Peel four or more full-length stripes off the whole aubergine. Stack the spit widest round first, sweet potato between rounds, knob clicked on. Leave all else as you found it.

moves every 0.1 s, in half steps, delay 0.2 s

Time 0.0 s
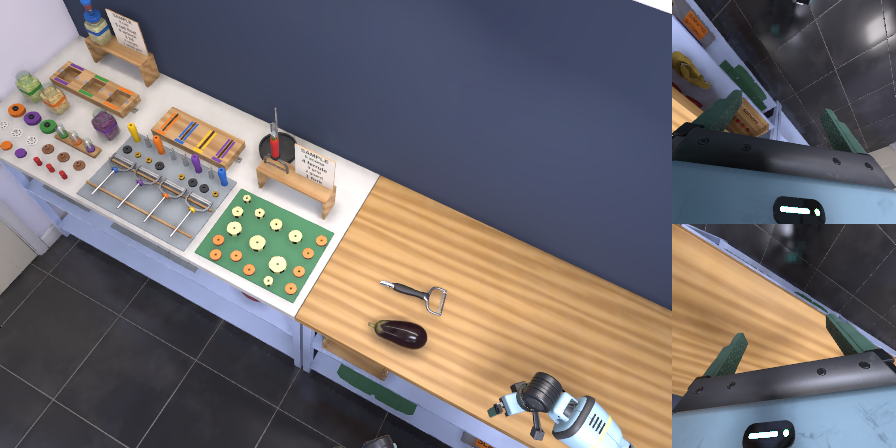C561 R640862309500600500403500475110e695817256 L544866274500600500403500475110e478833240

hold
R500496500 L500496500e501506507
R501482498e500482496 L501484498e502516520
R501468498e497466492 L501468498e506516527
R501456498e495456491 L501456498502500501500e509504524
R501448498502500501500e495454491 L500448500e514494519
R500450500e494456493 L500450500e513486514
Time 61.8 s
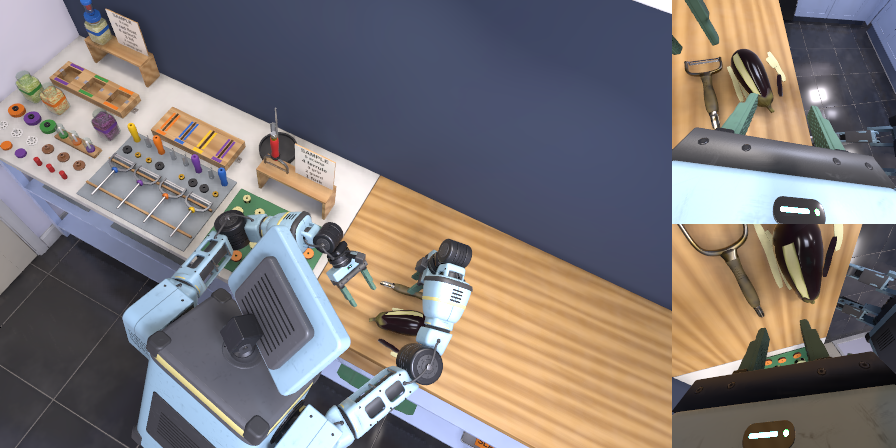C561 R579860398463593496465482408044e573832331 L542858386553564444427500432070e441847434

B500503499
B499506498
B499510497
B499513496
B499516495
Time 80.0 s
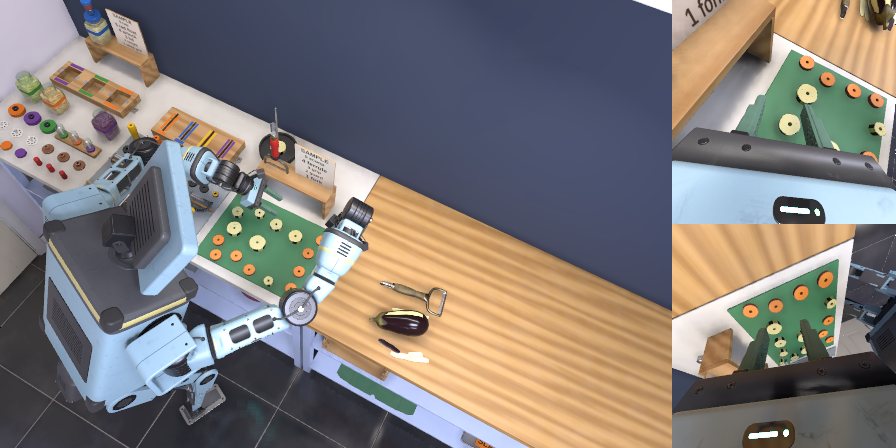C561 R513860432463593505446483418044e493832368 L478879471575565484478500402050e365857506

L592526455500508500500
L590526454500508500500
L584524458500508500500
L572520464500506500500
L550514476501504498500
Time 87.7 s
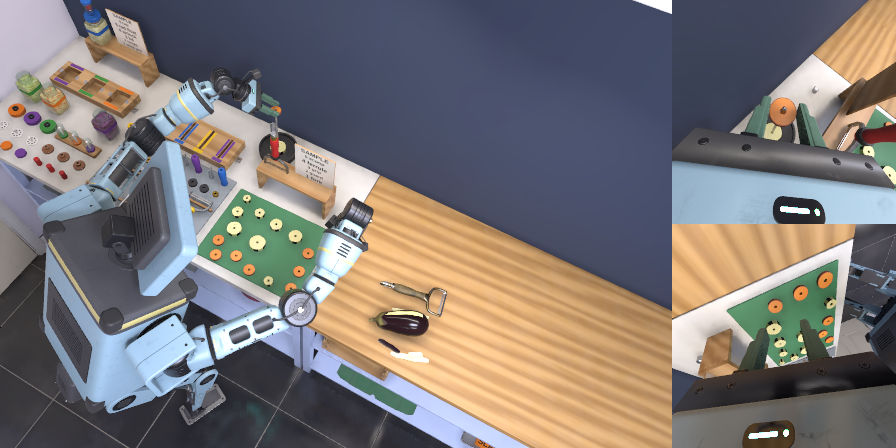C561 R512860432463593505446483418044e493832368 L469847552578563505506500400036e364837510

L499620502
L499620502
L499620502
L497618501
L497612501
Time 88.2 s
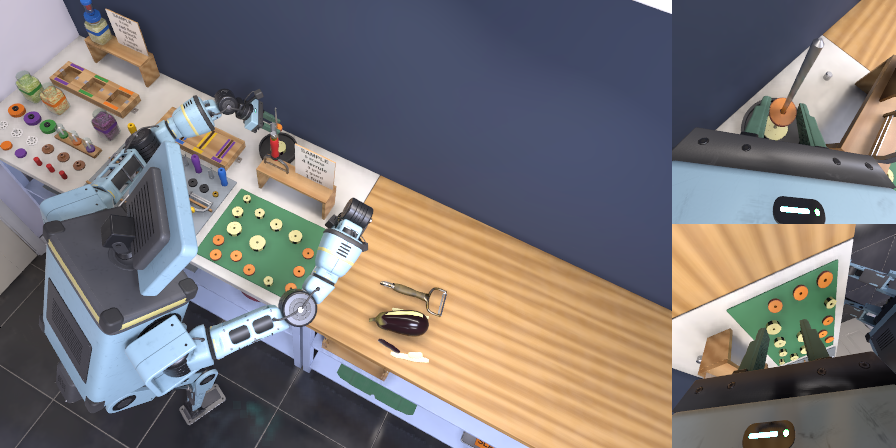C561 R512860432463593505446483418044e493832368 L469872552578562505506500400036e361850510

L497602501
L497584501
L498568499
L498554499
L497548501
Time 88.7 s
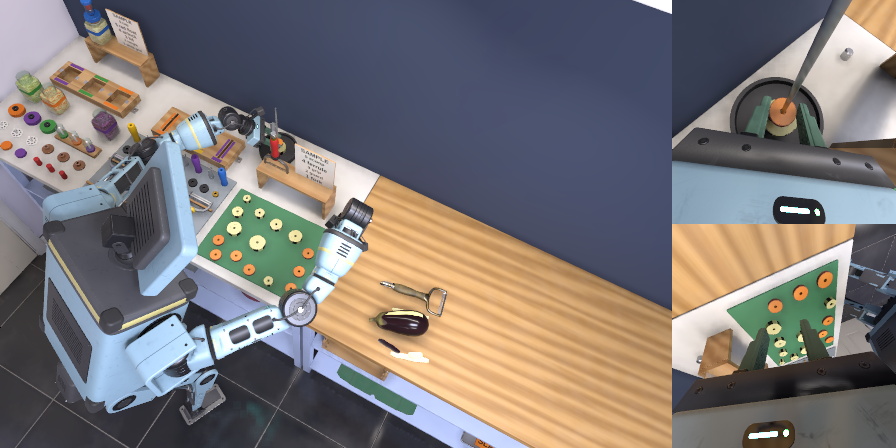C561 R512860432463593505446483418044e493832368 L469890552578562505506500400036e361858507

L497536501
hold
hold
L498514499
L498502499499500506510
L498500499
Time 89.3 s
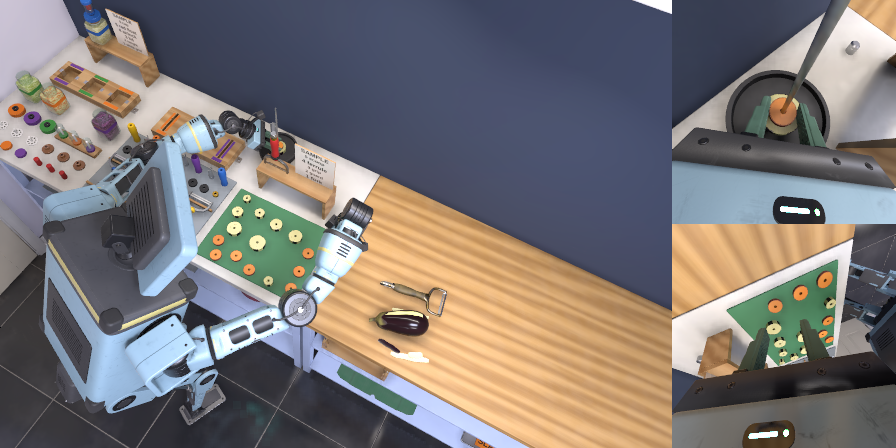C561 R512860432463593505446483418044e493832368 L469893552578562505506500400036e362859507

L498500499
hold
L498498499
L491492501
L480484500
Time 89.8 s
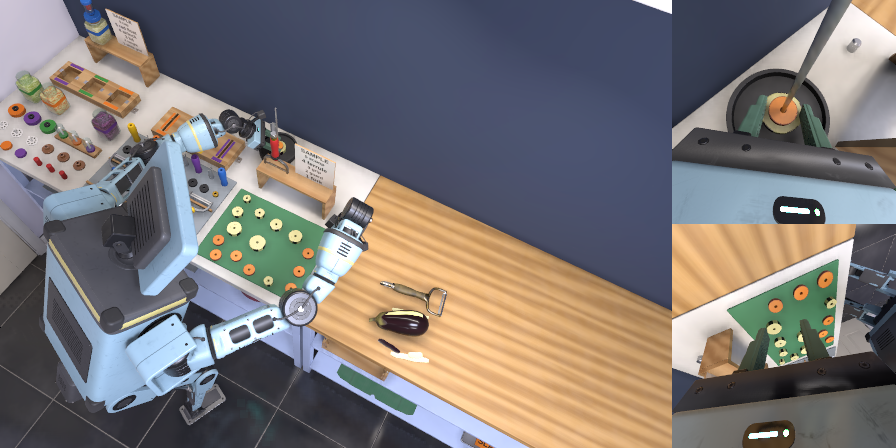C561 R512860432463593505446483418044e493832368 L469893552577564505506500400046e361858507

L460470496
L443456491
L433446478
L432444460498500499520e408476517
L442450438498502499500
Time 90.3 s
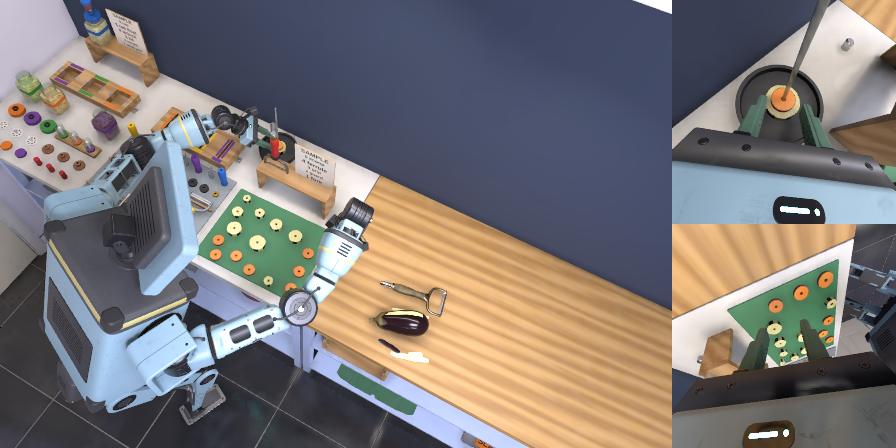C561 R512860433463593505446483418044e493832368 L457883550576564505506501400046e346856511

L452458418500504500500
L461464409499508502500
L465466404499510502500
L471474400498512499500
L479482397498512499500
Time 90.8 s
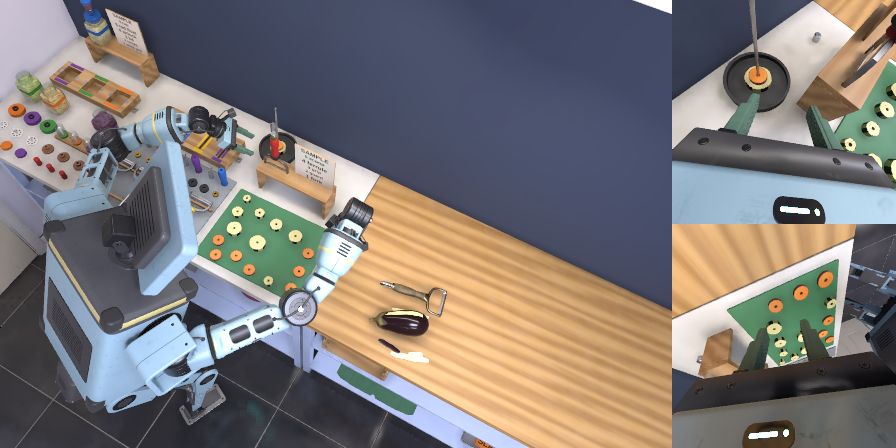C561 R513860432463593505446483418044e493832368 L444872531577564503503501400066e326850513

L489492395498514499500
L498500393500514500500
L509512393499514502500
L517522396499514502500e528514501
L524530399500514500500e537520501
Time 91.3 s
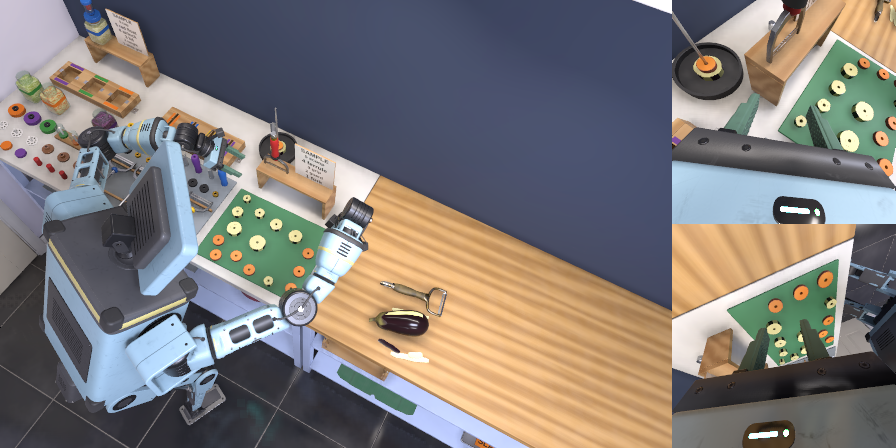C561 R512860432463593505446483418044e493832368 L440870500576564493490500400066e323851512

L529532403500512500500
L531536402498512499500
L531536402498514499500
L530536404500514500500
L530536406500512500500
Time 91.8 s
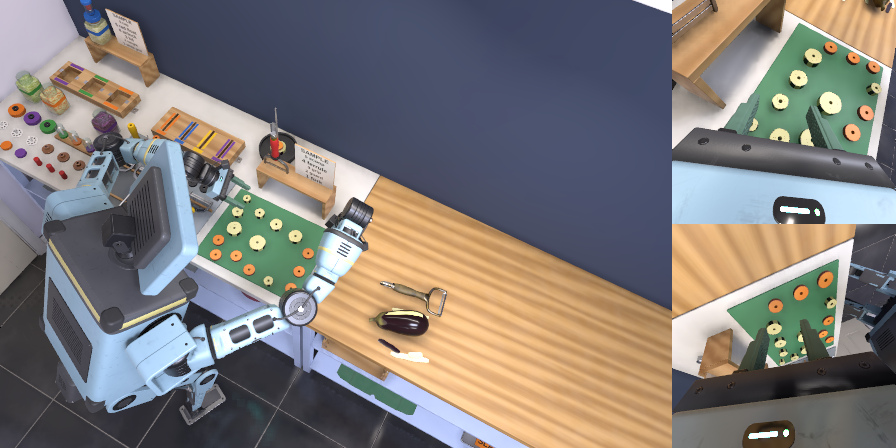C561 R513860432463593505446483418044e493832368 L447879473575564483478500402066e335859511

L526532413500510500500e558532482
L522528424500510500500e551524483
L517520446500508500500
L510514467
L504504486500502500500
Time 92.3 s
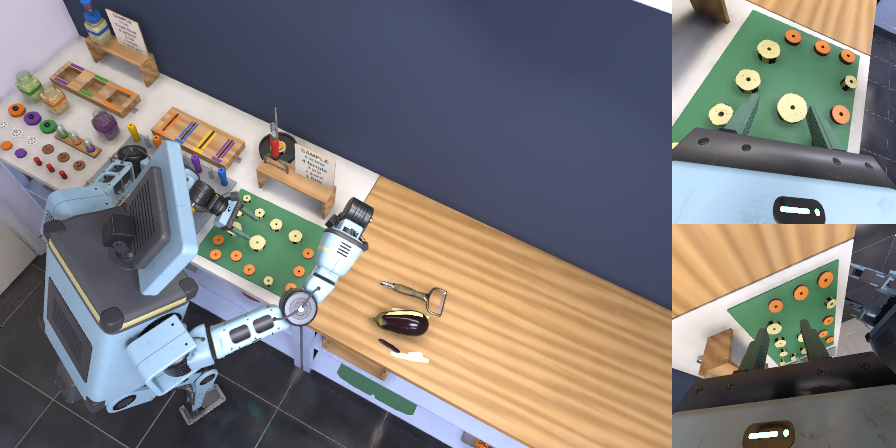C561 R513860432463593505446483418044e493832368 L453886452573564476469500405066e350868506

hold
hold
hold
L502500501
hold
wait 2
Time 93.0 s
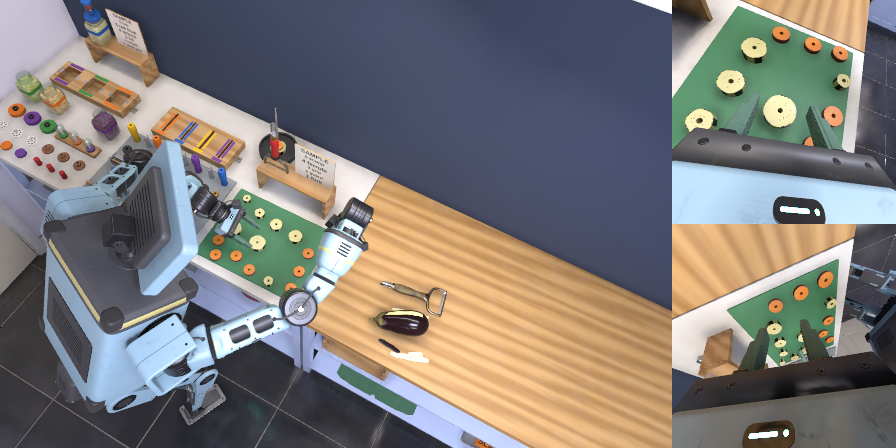C561 R513860432463593505446483418044e493832368 L454887449572564475468500405066e351869505

L507510499
L512524497
L514534497
L512538497
L507534499
L501526498
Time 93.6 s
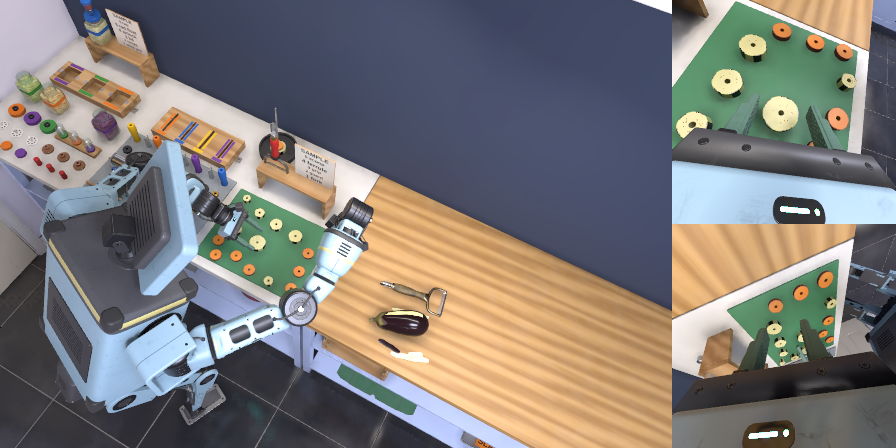C561 R513860432463593505446483418044e493832368 L456893449572564475468500405066e352872503

L500514500
hold
hold
L498500499500500500495
hold
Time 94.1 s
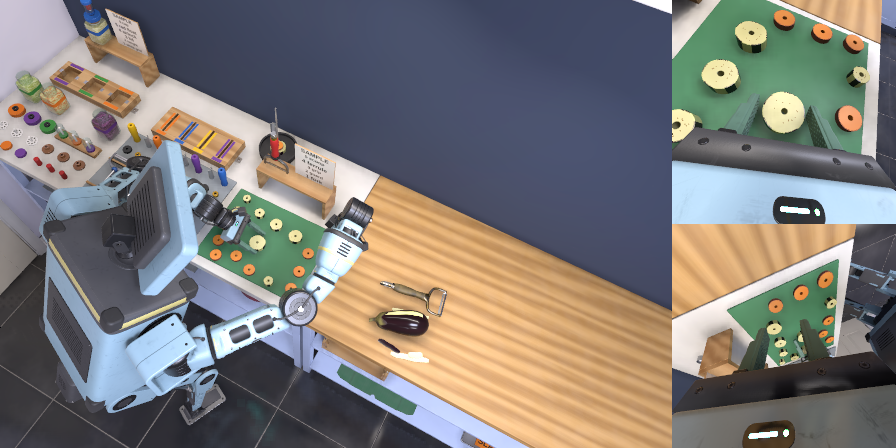C561 R513860432463593505446483418044e493832368 L457897448573564475468500405066e352874502

L500500500500500500495
L500500500500500500495
L500500500500500500495
L500500500500500500495
hold
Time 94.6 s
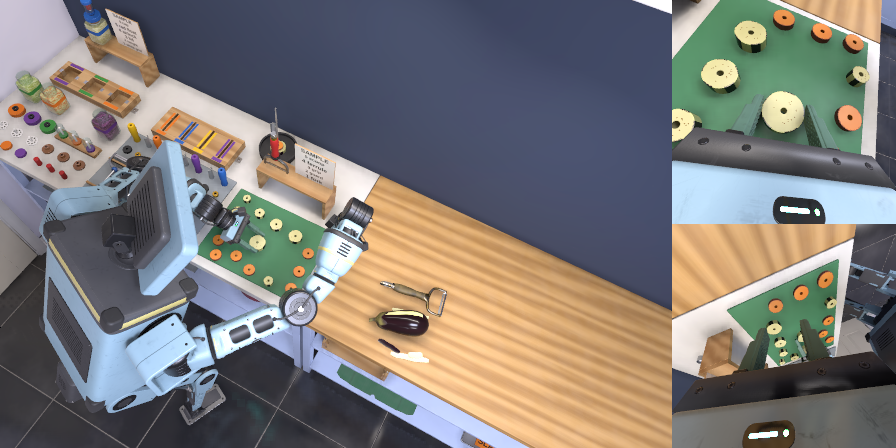C561 R513860432463593505446483418044e493832368 L457897448573564475468500405055e352874502

L500500500500500500495
hold
L500500500500500500495
L500498500500500500504
L500486500
L501470503
L499448513500498500500e506468516
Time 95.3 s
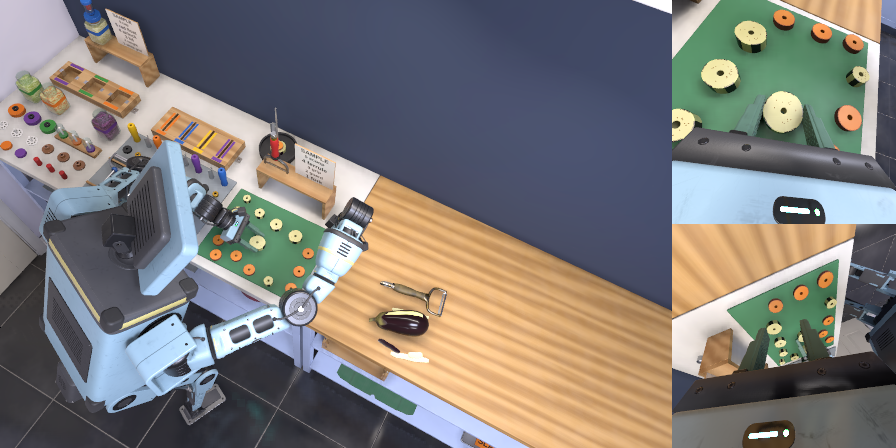C561 R513860432463593505446483418044e493832368 L457896448573564475468500405052e352874503

L496430529500496500500
L492426553500494500500
L491428577500492500500
L489430587500490500500
L489432587500488500500
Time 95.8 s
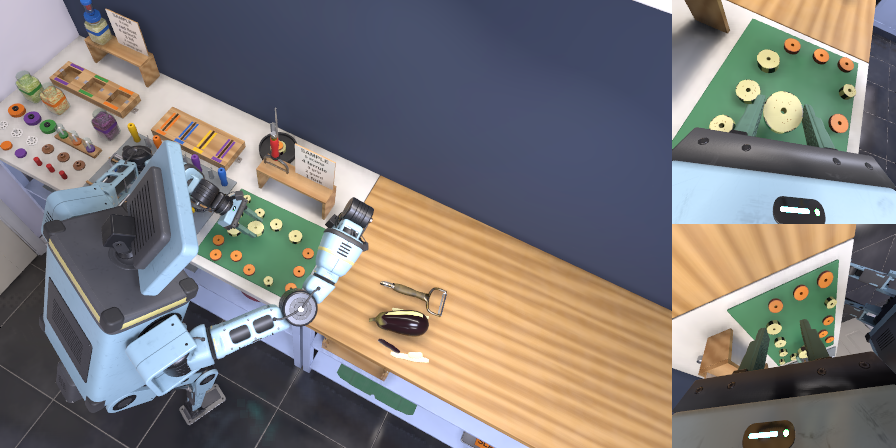C561 R513860432463593505446483418044e493832368 L455877462574564479473500404052e350863508

L489432587500488500500
L490432589500488500500
L490432589500486500500e475454513
L488432588500486500500
L488432588500488500500
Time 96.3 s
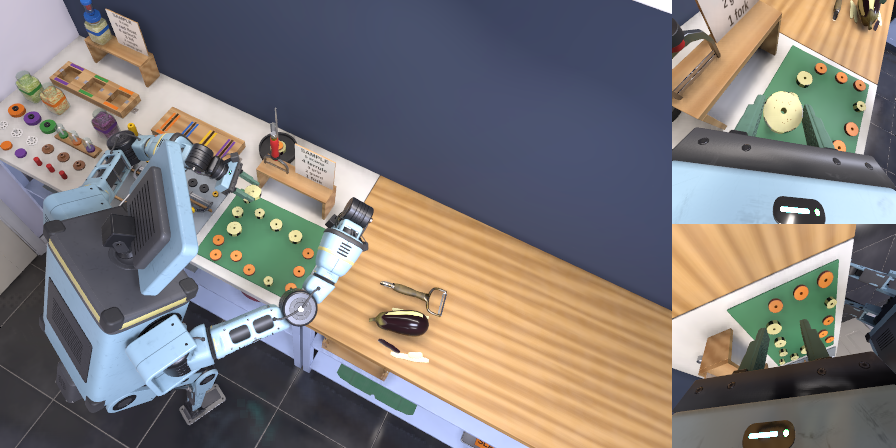C561 R513860432463593505446483418044e493832368 L453858486576564488485500401052e342851513

L489434587500488500500
L491432587500486500500
L490434589502486501500
L495438593502488501500
L504446596500488500500
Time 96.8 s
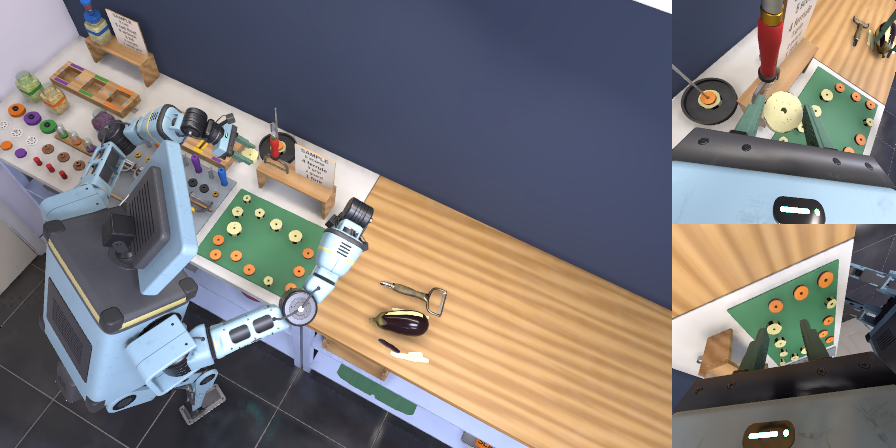C561 R513860432463593505446483418044e493832368 L450841508576564497496500400052e339842515

L517458601501488498500
L528472601501490498500
L543492597500492500500
L554508591
L558518582503496499500
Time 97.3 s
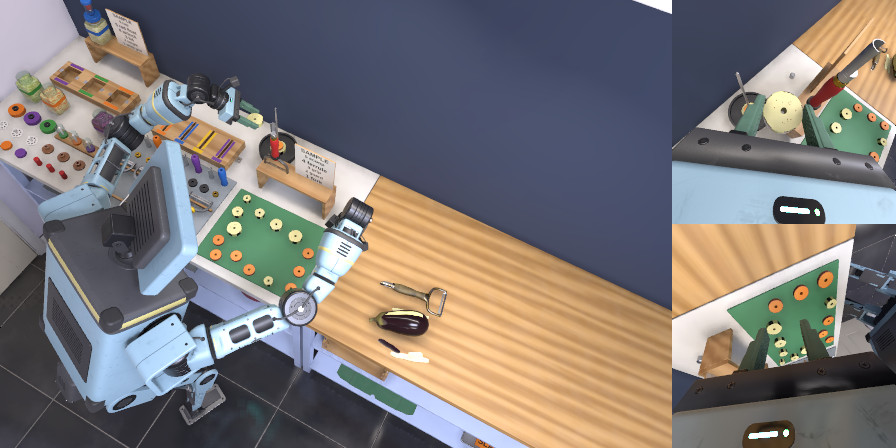C561 R512860432463593505446483418044e493832368 L458832538576565503505499400052e350835514

L552520571
L539516552
L524510530
L512504514
L503502503
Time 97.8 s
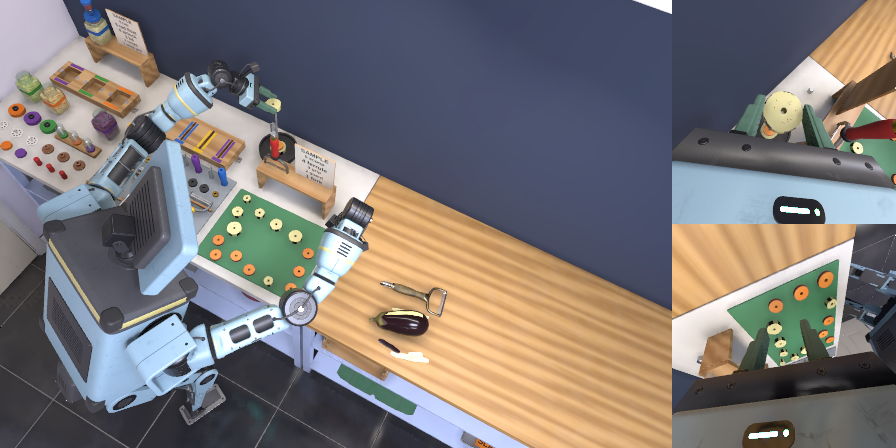C561 R513860432463593505446483418044e493832368 L469836552577564505506500400052e367831509

hold
hold
L502508501
L502514501
L502520501
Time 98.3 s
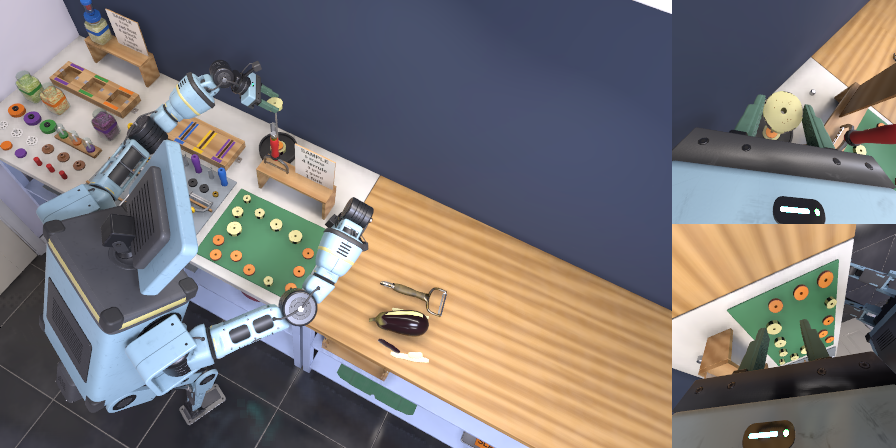C561 R513860432463593505446483418044e493832368 L469836552577564505506500400052e368831509

L499522502
L499528502
L501542503499500502500
L501562503
L499578502
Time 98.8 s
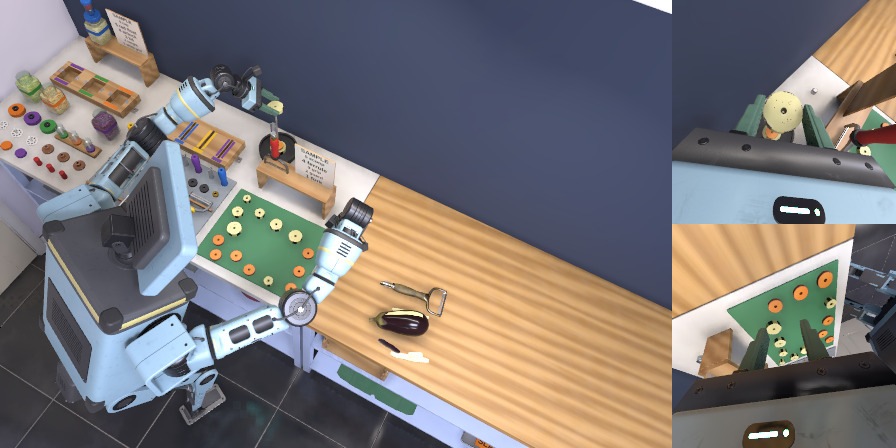C561 R512860432463593505446483418044e493832368 L469842552577563505506500400051e366834509

L499594502
L499602502
L499606502
L499606502
L499604502
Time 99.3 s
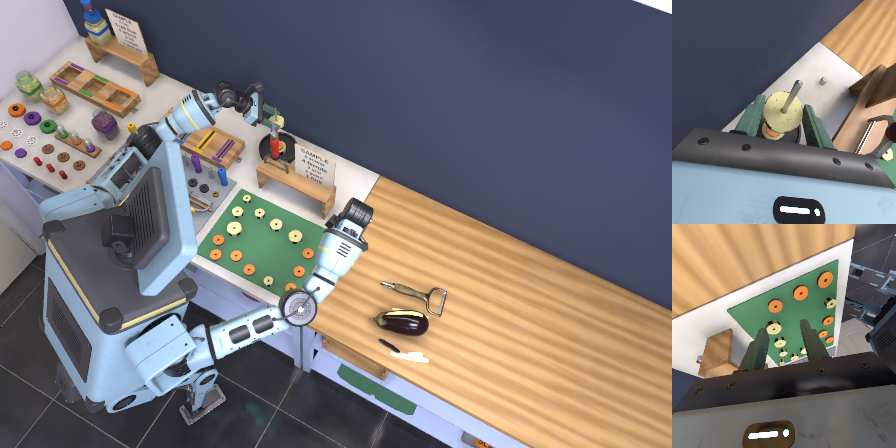C561 R512860432463593505446483418044e493832368 L469863552577563505506500400051e363846510

L499602502
L499588502
L497574501
L497558501
L499550502
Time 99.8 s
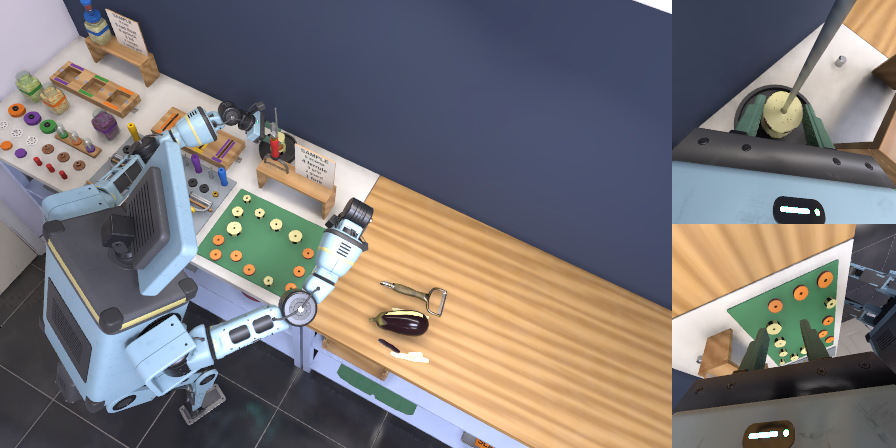C561 R512860432463593505446483418044e493832368 L469885552577563505506500400051e362856507

L499540502
L497534501
hold
hold
hold
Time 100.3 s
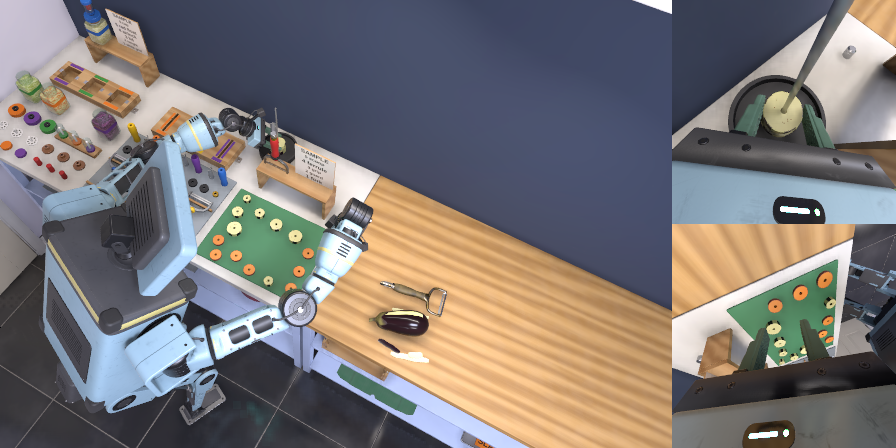C561 R512860432463593505446483418044e493832368 L469890552578562505506500400051e362858506

hold
L499514502
L499502502499500506511
L499500502
L500496500
hold
